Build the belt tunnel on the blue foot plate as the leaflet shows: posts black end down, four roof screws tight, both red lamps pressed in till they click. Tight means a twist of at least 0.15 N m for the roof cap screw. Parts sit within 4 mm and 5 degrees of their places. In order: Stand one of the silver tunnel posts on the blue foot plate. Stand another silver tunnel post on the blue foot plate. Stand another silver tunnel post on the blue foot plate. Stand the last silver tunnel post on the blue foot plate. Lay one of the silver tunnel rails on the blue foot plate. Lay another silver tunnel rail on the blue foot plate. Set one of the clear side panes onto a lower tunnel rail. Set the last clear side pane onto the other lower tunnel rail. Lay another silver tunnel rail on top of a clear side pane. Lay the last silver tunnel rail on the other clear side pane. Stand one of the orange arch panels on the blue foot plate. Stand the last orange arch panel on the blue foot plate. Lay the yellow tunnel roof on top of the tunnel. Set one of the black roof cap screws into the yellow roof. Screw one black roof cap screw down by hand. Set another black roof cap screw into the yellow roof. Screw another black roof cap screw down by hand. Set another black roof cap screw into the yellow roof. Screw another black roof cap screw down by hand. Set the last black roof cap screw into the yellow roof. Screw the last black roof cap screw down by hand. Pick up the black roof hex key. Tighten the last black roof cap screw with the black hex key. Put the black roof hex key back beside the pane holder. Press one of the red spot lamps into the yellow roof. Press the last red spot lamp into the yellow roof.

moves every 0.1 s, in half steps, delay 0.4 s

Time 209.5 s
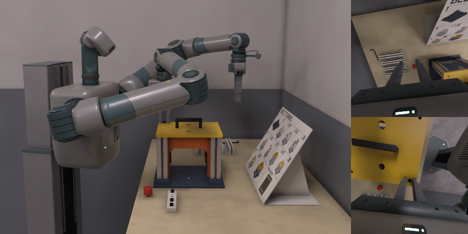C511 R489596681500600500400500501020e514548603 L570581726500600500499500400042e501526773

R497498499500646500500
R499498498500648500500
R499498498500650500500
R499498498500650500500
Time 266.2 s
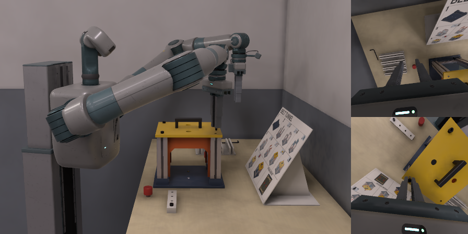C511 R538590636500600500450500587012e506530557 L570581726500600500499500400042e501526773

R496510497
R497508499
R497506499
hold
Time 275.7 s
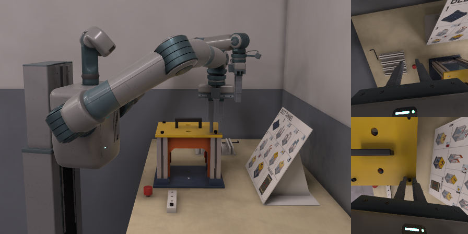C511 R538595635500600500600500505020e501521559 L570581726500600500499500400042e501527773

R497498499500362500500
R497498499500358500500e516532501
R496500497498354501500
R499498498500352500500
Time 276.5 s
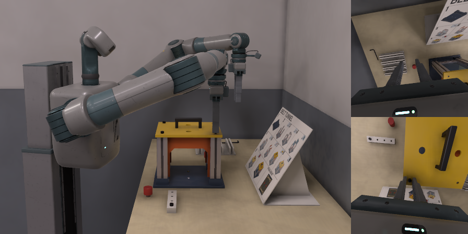C511 R538595636500600500487500599020e507535556 L570581726500600500499500400042e501526773

hold
hold
hold
hold
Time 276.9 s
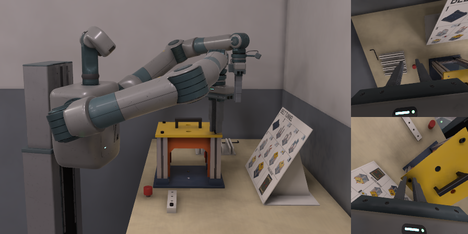C511 R538594636500600500426500568020e510540556 L570581726500600500499500400042e501526773

R497500499499548498480
R497500499499596498500e491474504
R497498499500632500500
R499498498500646500500
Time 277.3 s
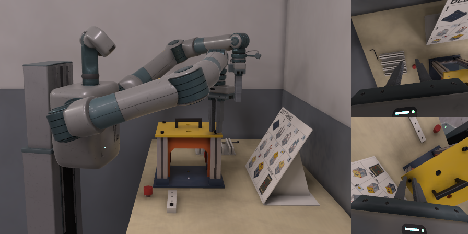C511 R538594635500600500424500565020e510541556 L570581726500600500499500400042e501526773

R499498498500650500500e485458505
R499498498500650500500
R500498496499650498500e481454507
R500498496499650498500
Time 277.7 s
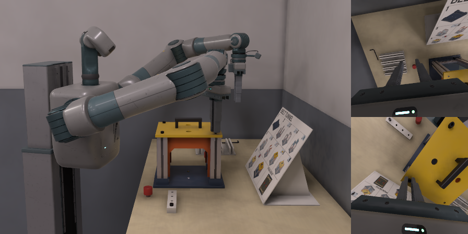C511 R538595636500600500475500597012e508536556 L570581726500600500499500400042e501527773

R500498496499650498500e477452511
R500498496499650498500
R497498495499650498500e475448517
R497498495499650498500
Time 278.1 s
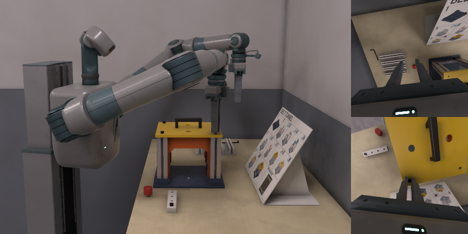C511 R538595636500600500557500582012e505528557 L570581726500600500499500400042e501526773

R497500495499652498500e473446522
R498500496500652500500
R496500497500650500500e468444531
R496500497500650500500
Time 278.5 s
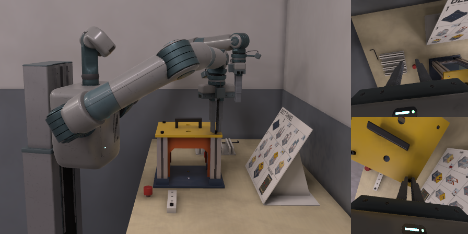C511 R538595636500600500599500511012e501520559 L570581726500600500499500400042e501526773

R496500495497650499500
R496500495498650501500
R496500495498650501500e464446549
R496500497500650500500
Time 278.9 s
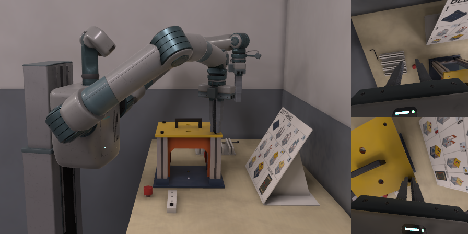C511 R538595636500600501580500439012e497513562 L570581726500600500499500400042e501526773

R496500497497650499500
R495500498497650499500
R495500498497650499500
R496500497500650500500e457458576
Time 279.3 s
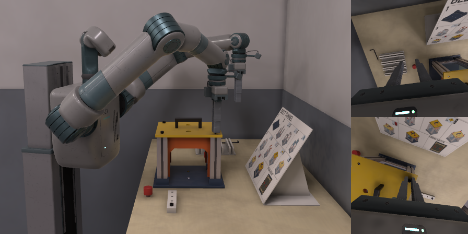C511 R538595636500600501495501400012e489502570 L570581726500600500499500400042e501526773

R496500497500650500500
R496500497500642500500
R497500499497604499500
hold
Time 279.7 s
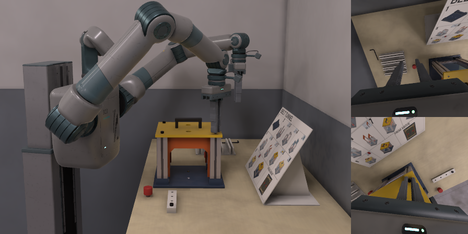C511 R538595636500600500428500430012e484495577 L570581726500600500499500400042e501526773

hold
R499498498500506500500
hold
hold
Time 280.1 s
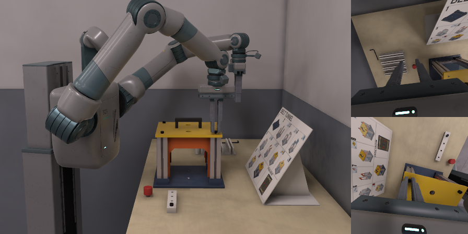C511 R538595635500600500400500498012e476489590 L570581726500600500499500400042e501526773

R496500500500452500510e542530435
R497500499500404500508
R498498496502368499500e569560395
R502498495502354499500
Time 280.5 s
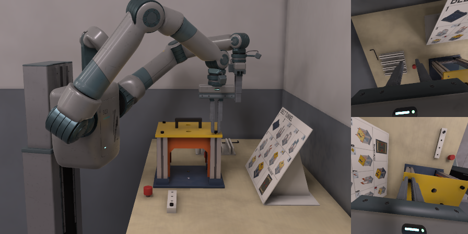C511 R538595635500600499400500501012e476489591 L570581726500600500499500400042e501526773

R499496498502352499500
R497498499500350500500
R497498499500350500500e545558451
R497498499500350500500
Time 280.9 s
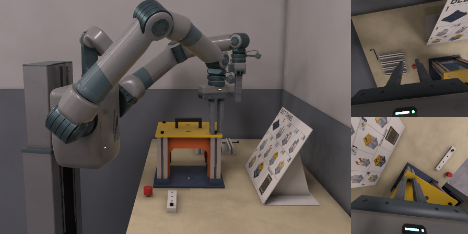C511 R538595635500600500418500442020e485496576 L570581725500600500499500400042e501526773

R499498498500350500500
R497498499500350500500
R499498498500352500500e537560471
R497500499500352500500
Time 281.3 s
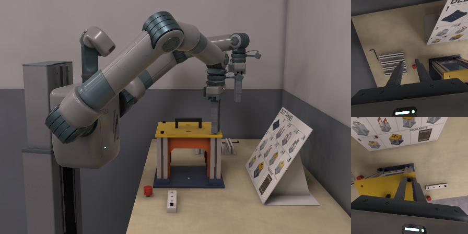C511 R538595635500600500491500400020e492505567 L570581726500600500499500400042e501526773

R497500499500350500500
R496498497501350502500e532556483
R498498496501350502500
R499498498500350500500
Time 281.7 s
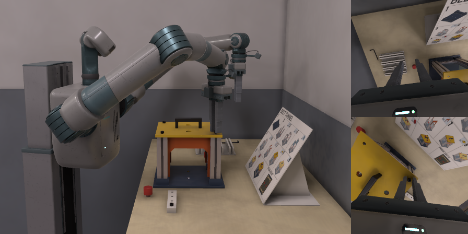C511 R538595635500600500561499421020e497513562 L570581726500600500499500400042e501526773

R497500499500350500500
R497500499500350500500e522542496
R497500499500356500500e515530499
R496498497500362500500
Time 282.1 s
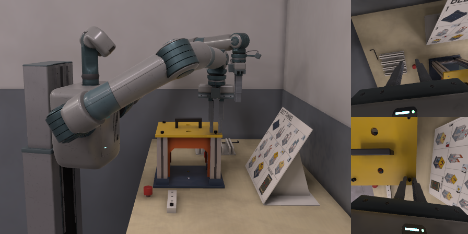C511 R538595635500600500600500505020e503524558 L570581726500600500499500400042e501527773

R496498500500362500500
R496498497500358500500
R499498498500354500500e519542502
R499498498500352500500
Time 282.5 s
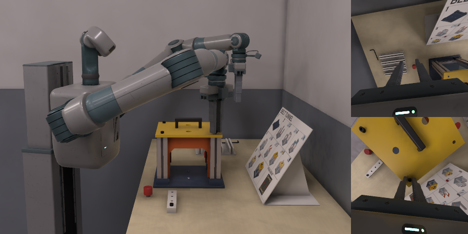C511 R538595635500600500571500571020e505529557 L570581726500600500499500400042e501526773

R497498499500350500500
R497498499499352498500
R497500499499384498500e512528506
R497500499499430498500
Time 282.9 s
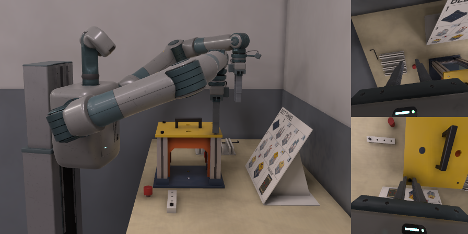C511 R538595635500600500487500599020e508537556 L570581726500600500499500400042e501526773

hold
hold
hold
hold
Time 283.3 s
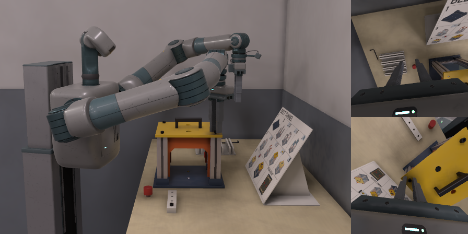C511 R538595635500600500426500568020e510542556 L570581726500600500499500400042e501527773

R496498497500548500480
R496498497500596500500
R496498497500632500500
R499498498500646500500e486460502
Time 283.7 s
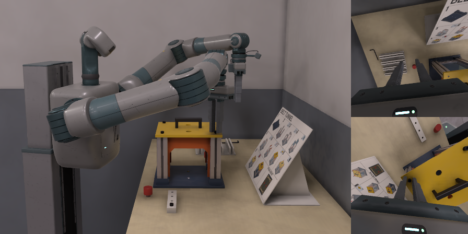C511 R538595636500600500424500565020e510542556 L570581726500600500499500400042e501527773

R498498496500648500500
R498498496500650500500
R498498496500650500500
R498498496500652500500e481456507
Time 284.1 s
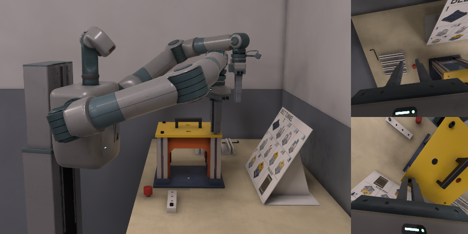C511 R538595636500600500475500597011e509538556 L570581726500600500499500400042e501526773

R498498496499652498500
R498498496499650498500
R498498496499650498500
R498498496500650500500e477450516
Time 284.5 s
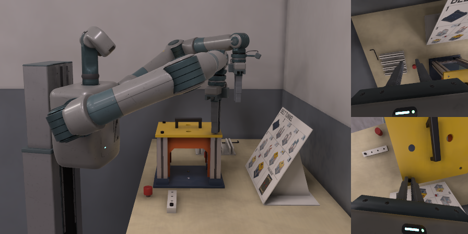C511 R538595636500600500557500582011e506531557 L570581726500600500499500400042e501526773

R498498496500650500500
R498498496499650498500
R496498497499650498500
R496498495497650499500e470446530
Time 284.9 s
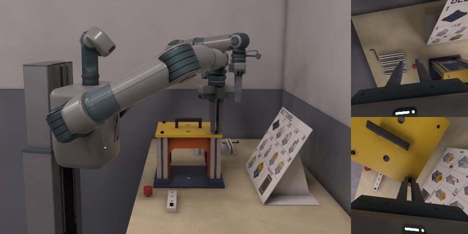C511 R538595636500600500599500510011e502523558 L570581726500600500499500400042e501526773

R496498495500650500500
R496498495500650500500e465444539
R496498497500650500500
R496498497498650501500
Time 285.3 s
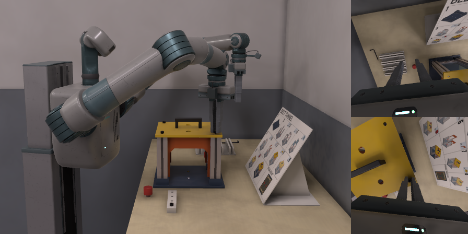C511 R538595636500600500573500431011e497514562 L570581726500600500499500400042e501526773

R496498497498652501500
R496498497498652501500e461448561
R496498497497650499500
R496498497497650499500
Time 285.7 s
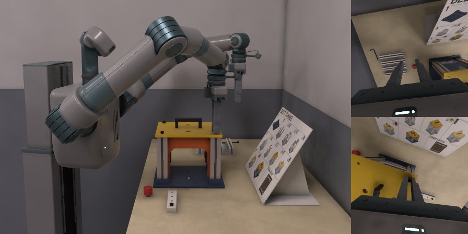C511 R538595636500600501496501400011e491505567 L570581726500600500499500400042e501526773

R496498497497650499500
R496498497499642498500
R498498496500602500500
R498498496500556500500
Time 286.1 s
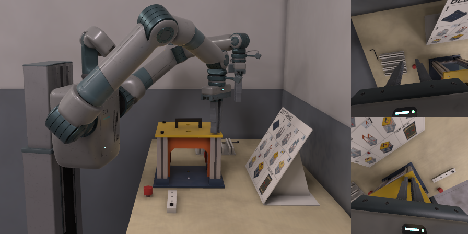C511 R538595636500600500421500438011e484496577 L570581726500600500499500400042e501526773

hold
hold
hold
hold
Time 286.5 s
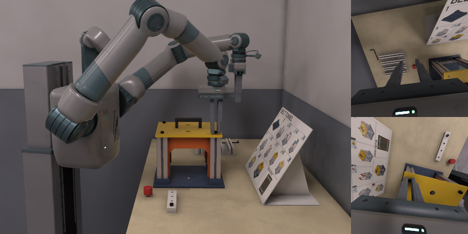C511 R538595636500600500400500495011e479491585 L570581726500600500499500400042e501526773

R497498499500452500510e529524464
R497498499500404500508
R497498499500368500500
R498498496500356500500
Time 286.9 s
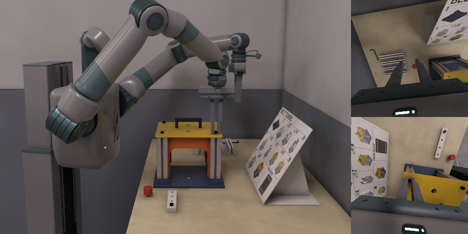C511 R538595635500600500400500500011e478491586 L570581726500600500499500400042e501526773

R497498499500352500500
R497498499500352500500
R497498499502350499500
R499498498502350499500
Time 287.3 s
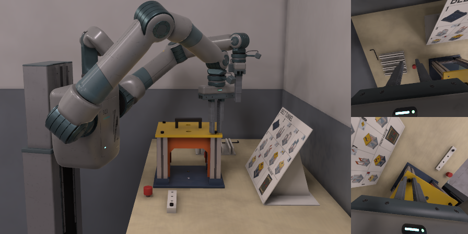C511 R538595635500600500413499451019e483495578 L570581725500600500499500400042e501526773

R498498496500350500500
R499498498500350500500e538558468
R497498499500350500500
R497498499500350500500
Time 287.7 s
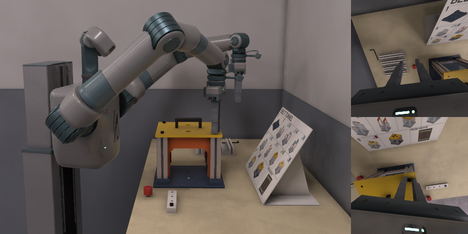C511 R538595636500600500491500400019e493506566 L570581726500600500499500400042e501526773

R496500497500350500500
R496500497500350500500e530556483
R496500497500350500500
R497498499500350500500
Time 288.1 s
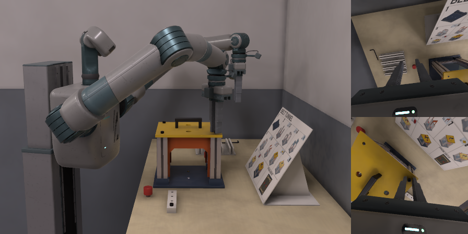C511 R538595636500600500569500428019e498516561 L570581726500600500499500400042e501526773

R497498499500350500500e527552491
R499498498500352500500e522542496
R499498498498358501500e515530499
R497498499498362501500
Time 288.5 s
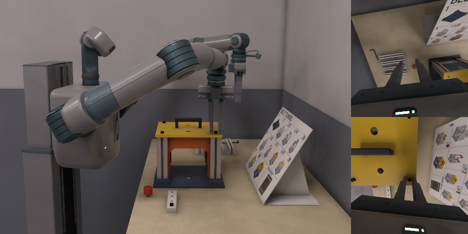C511 R538595635500600500600500506019e503525558 L570581726500600500499500400042e501527773

R497498499500362500500
R497500499500358500500e518540500
R496500497500354500500
R497498499500352500500
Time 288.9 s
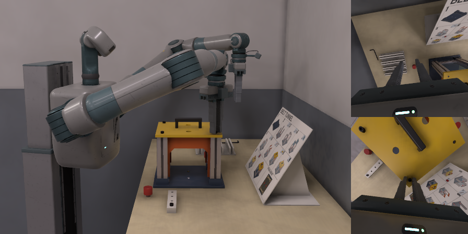C511 R538595635500600500571500571019e505529557 L570581726500600500499500400042e501526773

R497498499498350501500
R499498498500352500500e516540506
R497500499500384500500
R496498497500430500500
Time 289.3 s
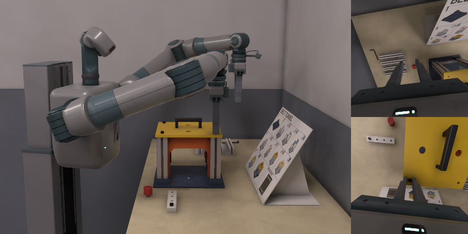C511 R538595635500600500487500599019e508537556 L570581726500600500499500400042e501526773

hold
hold
hold
hold
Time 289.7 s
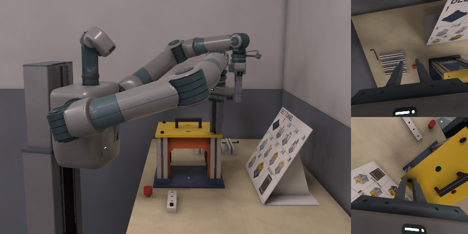C511 R538595635500600500427500568019e510542556 L570581726500600500499500400042e501527773

R497500499499548498480
R497500499499596498500
R499500498500632500500e489468501
R499500498500644500500
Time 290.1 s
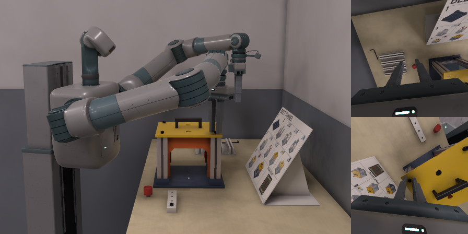C511 R538595635500600500424500565019e510542556 L570581726500600500499500400042e501527773

R499500498500648500500
R499500498500650500500
R498500496499652498500e482458504
R498500496499652498500
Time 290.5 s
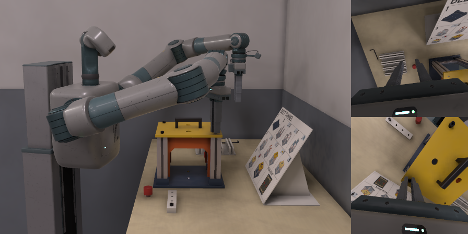C511 R538595636500600500475500597012e509538556 L570581726500600500499500400042e501526773

R498500496499650498500
R498500496499650498500e479454508
R498500496499650498500
R497500495499650498500
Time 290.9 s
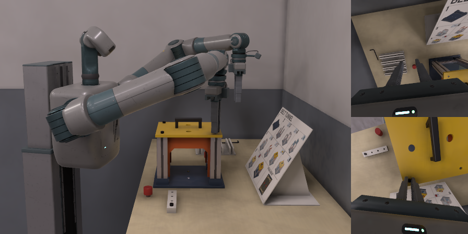C511 R538595636500600500548500588012e507533557 L570581726500600500499500400042e501526773

R497500495500650500500e475450517
R497500495500650500500
R496500497500650500500
R496500497499650498500
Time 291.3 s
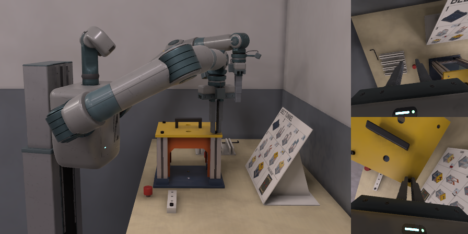C511 R538595636500600500599500510012e502523558 L570581726500600500499500400042e501526773

R496500497499650498500e468444535
R496500497499652498500
R496500495498652501500
R496500495498650501500
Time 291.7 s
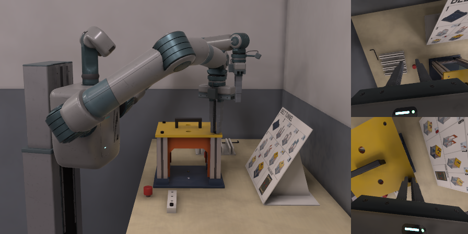C511 R538595636500600500573500431012e498515561 L570581726500600500499500400042e501526773

R496500497500650500500e463446553
R496500497500650500500
R496500497497650499500
R496500497498650501500
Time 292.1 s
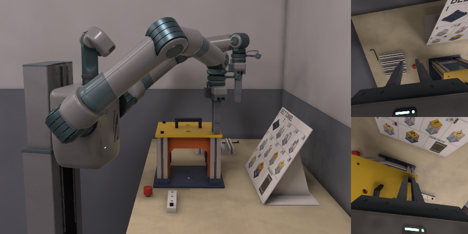C511 R538595636500600500495500400012e492505567 L570581726500600500499500400042e501526773

R496500497498650501500
R496500497500642500500
R497500499499602498500
R497498499497558499500
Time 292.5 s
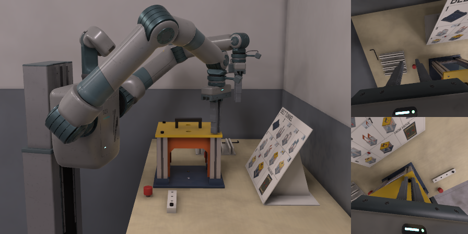C511 R538595636500600500421500438012e485496576 L570581726500600500499500400042e501526773

hold
R499498498500506500500
hold
hold
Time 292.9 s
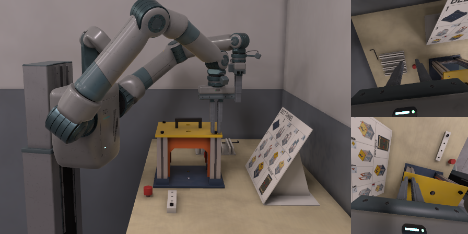C511 R538595635500600500400500498012e479491585 L570581726500600500499500400042e501526773

R497498499500452500510e530526461
R497498499500404500508
R499500498500368500500
R498500496500356500500
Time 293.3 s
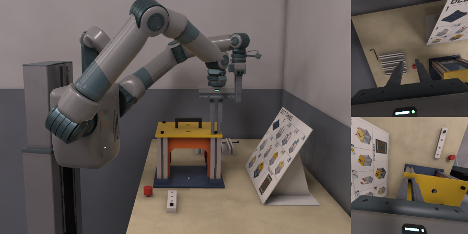C511 R538595635500600500400500501012e479491585 L570581726500600500499500400042e501526773

R496498497500352500500
R497498499500350500500
R497498499500350500500
R499498498501352502500e542560458
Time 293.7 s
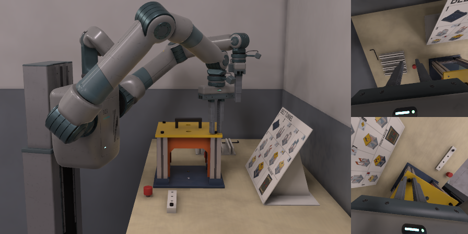C511 R538596636500600499418500442020e486498575 L570581725500600500499500400042e501526773

R499498498501352502500
R499498498501352502500
R497500499500350500500
R497500499502350499500e534558475
